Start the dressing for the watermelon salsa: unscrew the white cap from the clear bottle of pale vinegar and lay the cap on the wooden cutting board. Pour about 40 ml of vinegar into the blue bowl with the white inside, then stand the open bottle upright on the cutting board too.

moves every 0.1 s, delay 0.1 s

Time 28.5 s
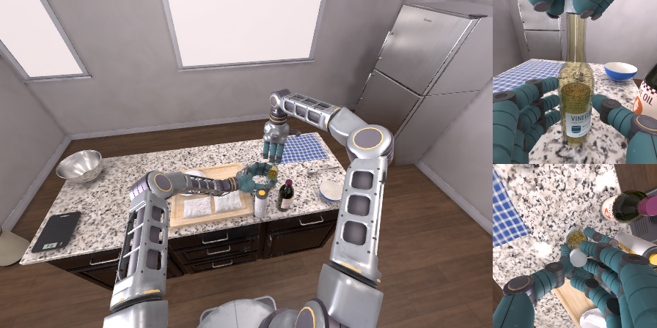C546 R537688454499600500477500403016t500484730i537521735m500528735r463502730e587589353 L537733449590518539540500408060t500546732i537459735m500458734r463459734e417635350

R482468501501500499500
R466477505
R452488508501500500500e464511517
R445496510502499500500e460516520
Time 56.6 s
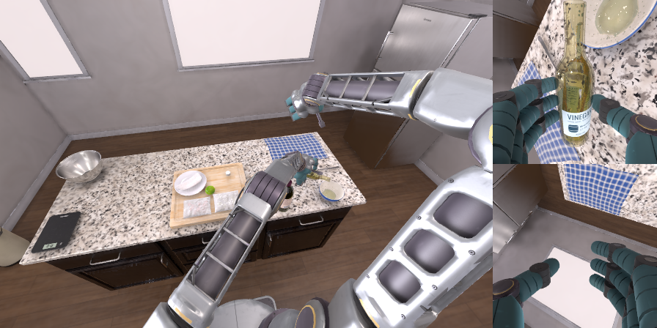C546 R572617465521558579411544491060t500455732i537543734m500543734r463543734e589535294 L597735459549577540464560428060t500544732i537458734m500456735r463457735e506616336

L501478495487500484500
L497477496488500485500
L480478501490498485500
L462480506492495485500
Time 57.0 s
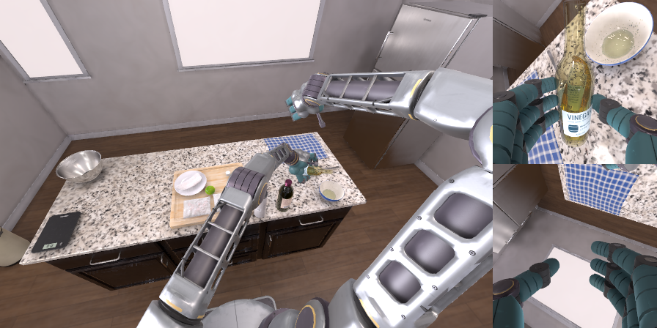C546 R572617465520558579411544491060t500455732i537543734m500543734r463543734e588535294 L598728457565571527477552418060t500544732i537458734m500456735r463457735e493618343

L448484509494493486500
R497497498 L444487510495493488500
L444489510496493490500t500478494i500510498m500512497e452499513
L445490510497493490500e455501510
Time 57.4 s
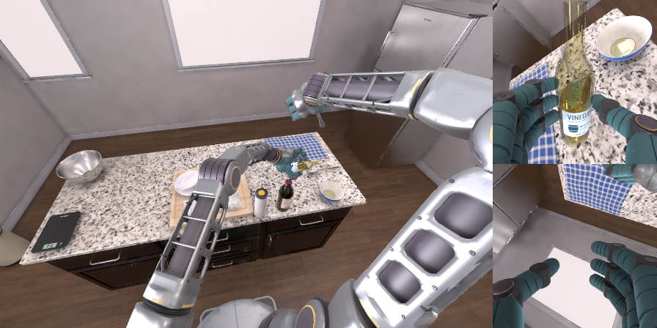C546 R572617465521558579411544491060t500455732i537543734m500543734r463543734e589535294 L575722463574560530498547412060t500544732i537458734m500456735r463457735e469612349

L446490509497493491500e455502508
R500498498 L445491509496493491500e455506506
R499497498 L444489508496493491500
L443491505496493491500
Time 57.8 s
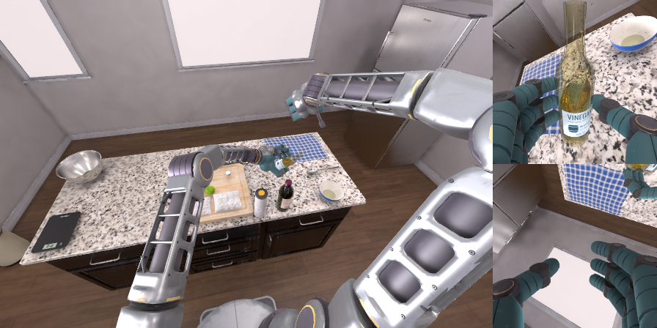C546 R572617465520558579411544491060t500455732i537543734m500543734r463543734e589535294 L555720468578552536512543410060t500544732i537459734m500457734r463457735e448611351

L444491502497492490500
L445492500497492490500
L445492497497492490500e456506496
L445492495497493490500e458505493
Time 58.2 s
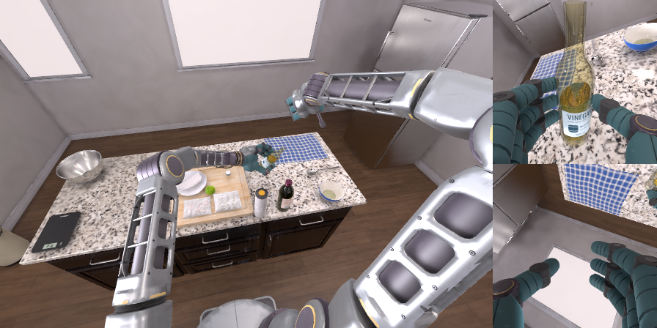C546 R573617465520558579411544491060t500455732i537543734m500543734r463543734e590535294 L529717470579542545531535412060t500544732i537459734m500457734r463457735e425611349

L445493491497493490500
L445494488497492490500
L447494485496492490500
L448494482496493490500
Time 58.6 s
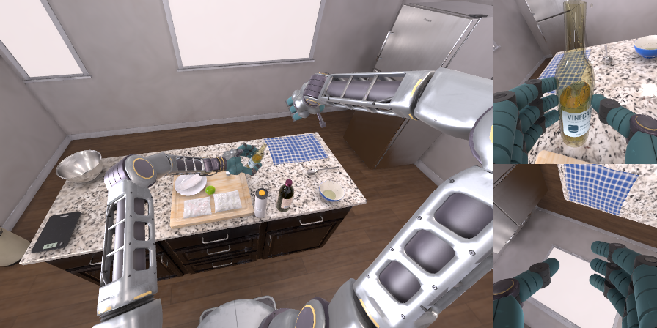C546 R573617465520558579411544491060t500455732i537543734m500543734r463543734e590535294 L506715466578533553547525415060t500544732i537459734m500457734r463457735e403611343

L449495480497493490500
L449496479497493490500e461506481
L450495478497493490500e465505481
L451495478498493490500e467507481
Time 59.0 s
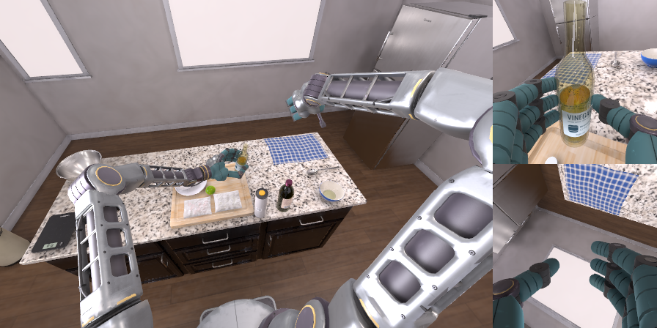C546 R573617465520558579411544491060t500455732i537543734m500543734r463543734e590535294 L484714459575525562560513421060t500544732i537459734m500457734r463457735e384612333

L455497479498493490500
L460500481497494491500
L469508485498496493500
L477515489499498495500
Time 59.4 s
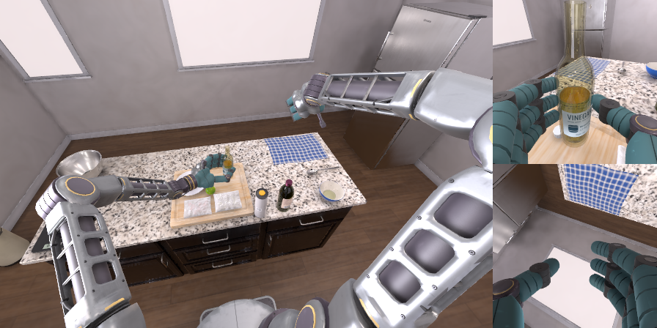C546 R573617465521558579411544491060t500455732i537543734m500543734r463543734e590535294 L466715452570519568569502428060t500544732i537459734m500457734r463456735e372615325

L488520494500499497500
L495519497
L500514497
L501508498
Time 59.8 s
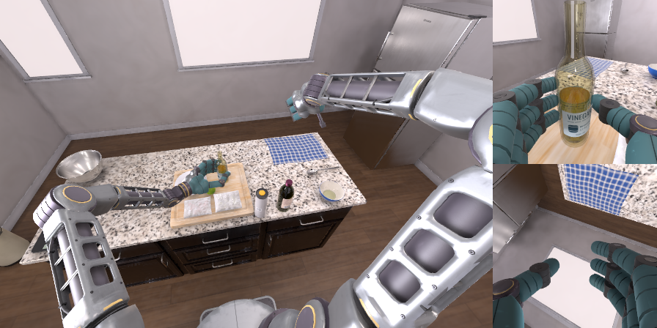C546 R573617465521558579411544491060t500455732i537543734m500543734r463543734e590535294 L462724450571517569570500428060t500544732i537459734m500457734r463457735e370623325

L500502498
L500499498
hold
hold
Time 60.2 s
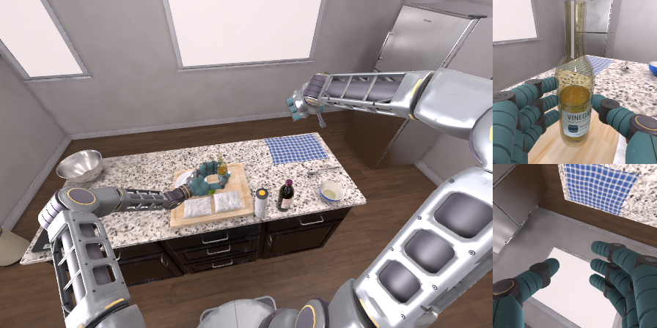C546 R573617465521558579411544491060t500455732i537543734m500543734r463543734e590535294 L462725450570517569570501429060t500544732i537459734m500457734r463457735e370624325

L500497499499500500500
hold
L500498498
L500502498
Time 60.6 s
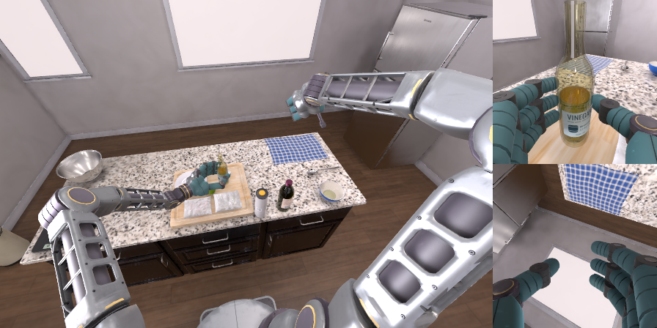C546 R573617465521558579411544491060t500455732i537543734m500543734r463543734e590535294 L462725451570518569570500429060t500544732i537459734m500457734r463457735e370624325

L500504498
L500504499
L500502499
L500501498
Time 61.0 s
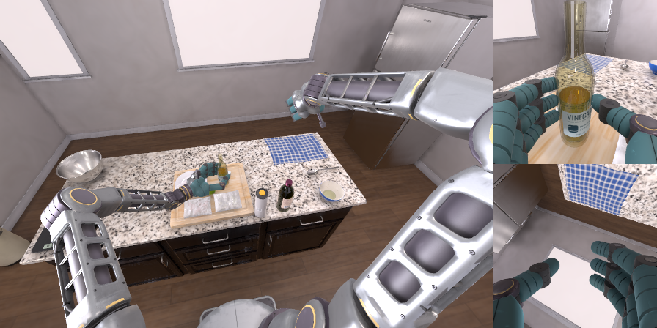C546 R573617465521558579411544491060t500455732i537543734m500543734r463543734e590535294 L463728451570517569570500428060t500544732i537459734m500457734r463457735e371626326

L499500498
L499501498
hold
hold
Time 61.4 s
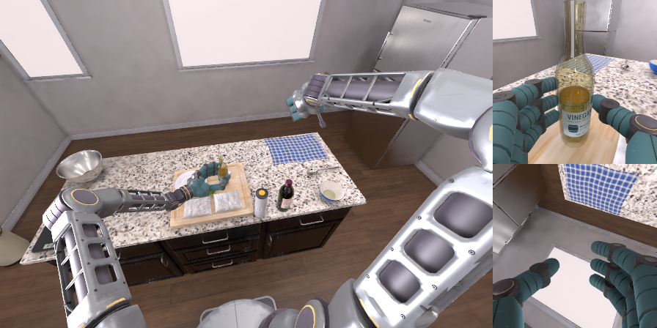C546 R573617465521558579411544491060t500455732i537543734m500543734r463543734e590535295 L463728451570517569570500429060t500544732i537458734m500456734r463457735e371626326

hold
L498502498t500489498i500505499m500506499r500506499
Lt500501500i500501500m500501500r500501500
Li500499500m500499500r500499500
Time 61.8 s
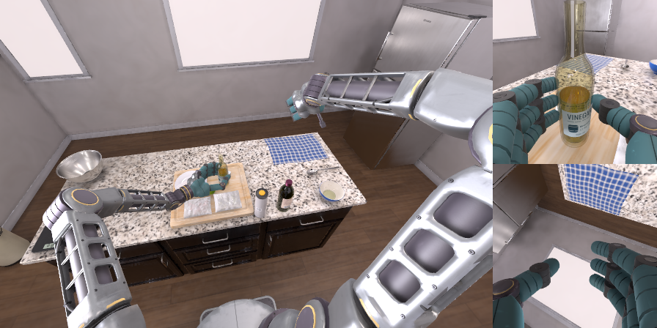C546 R573617465521558579411544491060t500455732i537543734m500543734r463543734e590535295 L463728451570517569570500429061t500545732i537458735m500456735r463456735e371627326

Lt500501500i500498500m500498500r500498500
Lt500501500i500497500m500498500r500497500
Lt500502500i500497500m500497500r500497500
Lt500509500i500492500m500492500r500492500
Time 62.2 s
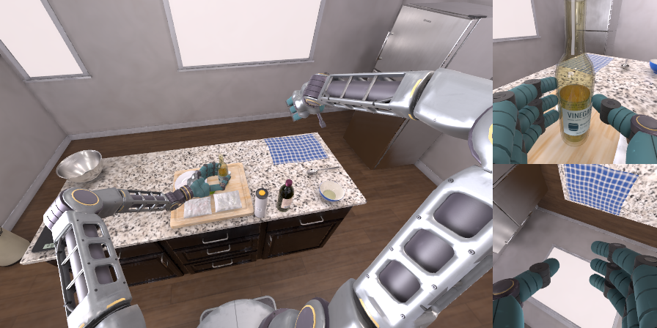C546 R573617465521558579411544491060t500455732i537543734m500543734r463543734e590535295 L462729451570518569570500429065t500547732i537456735m500454735r463454735e371627326

Lt500513500i500490500m500491500r500492500
Lt500509500
Lt500504500m500497500
hold
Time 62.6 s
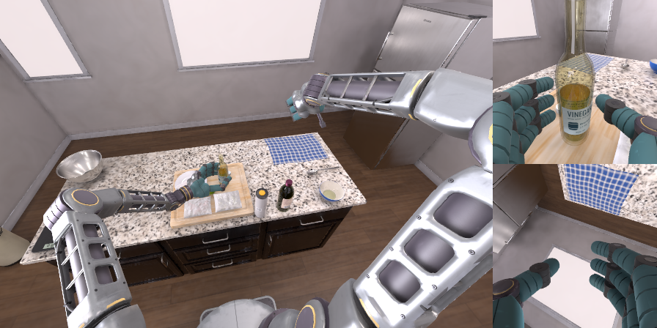C546 R573617465521558579411544491060t500455732i537543734m500543734r463543734e590535295 L462729451570517569570500429084t500558732i537446735m500446735r463446735e371627326

hold
L497497496t500505500i500494500m500495500r500494500
L492496491t500511500i500489500m500489500r500489500
L485494484t500516500i500484500m500484500r500484500
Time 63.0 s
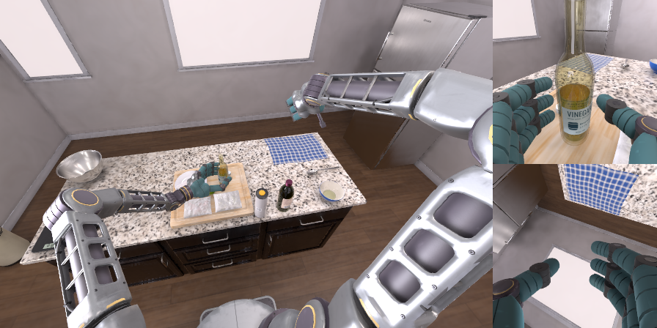C546 R573617465521558579411544491060t500455732i537543734m500543734r463543734e590535294 L461729449570518569570500429092t500561732i537441735m500441735r463441735e370626325

L480492478t500517500i500484500m500483500r500483500
L476486475498500502500
L473478472496501504500
L474469473493501507500
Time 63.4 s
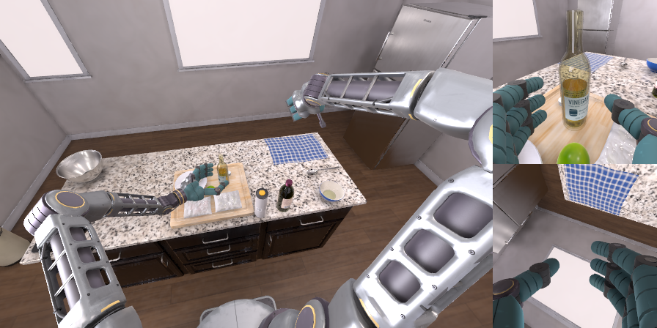C546 R573617465521558579411544491060t500455732i537543734m500543734r463543734e590535294 L453725441569520570571500430122t500576732i537426735m500426735r463426735e364615317

R500498498 L476464475491501509500
L481463479490502510500
L483466482490502509500
L486470485491502508500
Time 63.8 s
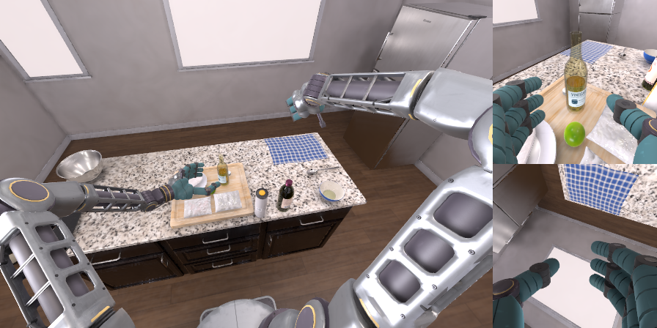C546 R573617465521558579411544491060t500455732i537543734m500543734r463543734e590535295 L441710430564540565571500430125t500578732i537425735m500425735r463425735e367587308

L487474487493502507500
L490478489494501506500
L491482491495501505500
L495487494497501503500
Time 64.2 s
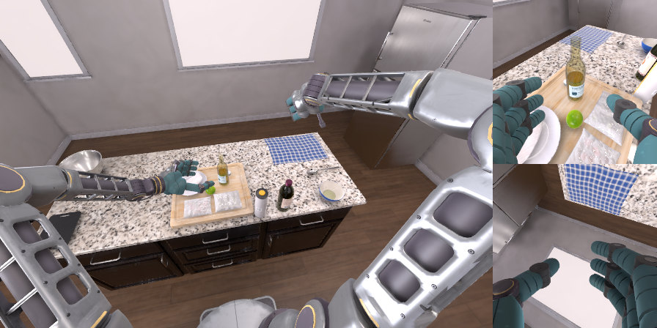C546 R573617465521558579411544491060t500455732i537543734m500543734r463543734e590535295 L436702425561551561571500429125t500578732i537425735m500425735r463425735e374570302

L498493497
hold
hold
hold
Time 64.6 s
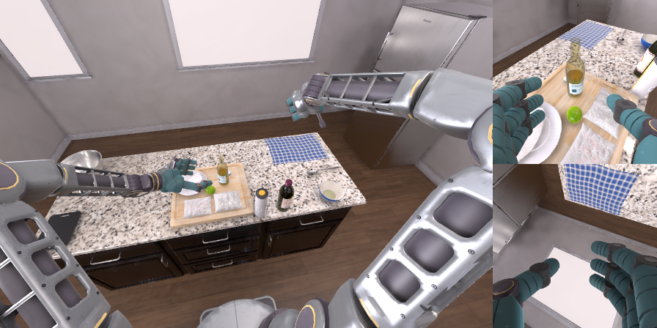C546 R573617465521558579411544491060t500455732i537543734m500543734r463543734e590535295 L436701425561553560570500429125t500578732i537425735m500425735r463425735e375569301

hold
hold
L502499498
L502499499
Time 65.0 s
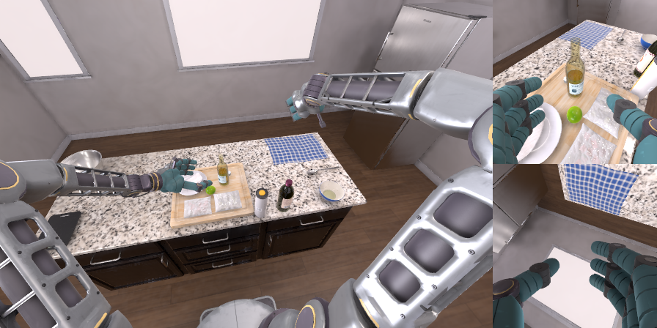C546 R573617465521558579411544491060t500455732i537543734m500543734r463543734e590535295 L436701425561553560570500429125t500578732i537425735m500425735r463425735e375569301

hold
hold
hold
hold
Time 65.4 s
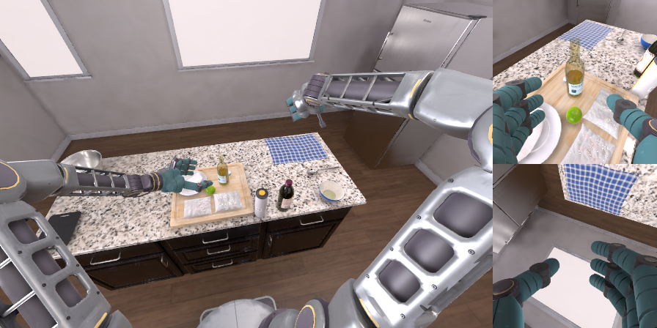C546 R573617465521558579411544491060t500455732i537543734m500543734r463543734e590535295 L436701425561553560570500429125t500578732i537425735m500425735r463425735e375569301

hold
hold
hold
hold
